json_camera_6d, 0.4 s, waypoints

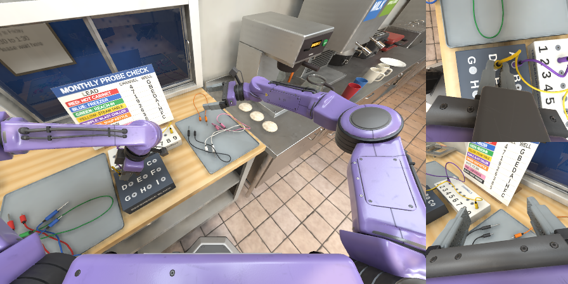R -21 -193 630, -93 4 36, 14 -88 46, 94. L -305 112 504, -58 63 52, -29 -75 60, 12. Base. Head 0 52. Camera 595, 0 -62 -78
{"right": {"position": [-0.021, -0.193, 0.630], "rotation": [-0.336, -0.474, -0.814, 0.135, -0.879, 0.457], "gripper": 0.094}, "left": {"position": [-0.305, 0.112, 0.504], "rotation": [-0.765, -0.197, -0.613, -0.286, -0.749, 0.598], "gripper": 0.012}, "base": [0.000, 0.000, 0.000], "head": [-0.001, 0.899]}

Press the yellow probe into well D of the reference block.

{"right": {"position": [-0.020, -0.193, 0.631], "rotation": [-0.336, -0.475, -0.813, 0.133, -0.879, 0.459], "gripper": 0.094}, "left": {"position": [-0.305, 0.119, 0.513], "rotation": [-0.766, -0.197, -0.613, -0.286, -0.749, 0.598], "gripper": 0.000}, "base": [0.000, 0.000, -0.001], "head": [-0.001, 0.897]}
